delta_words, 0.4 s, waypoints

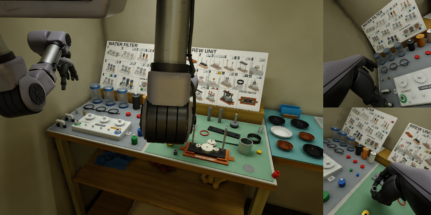R 36 441 758, -25 97 2, 15 2 99, 1, tips 14 36 124, 21 59 125, 5 45 63, -12 43 55, -28 40 51. L -408 333 863, 0 100 0, -3 0 -100, 96, tips 15 12 123, 26 -105 124, 5 -106 125, -16 -106 122, -40 -102 103. Base. Camera 569, 0 47 88, 100 -1 0

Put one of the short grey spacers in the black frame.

R right 103 up 47 near 71 cw 8 close 1t504517494i499483493m500500500r500499501l500499501 L near 1 B500500500
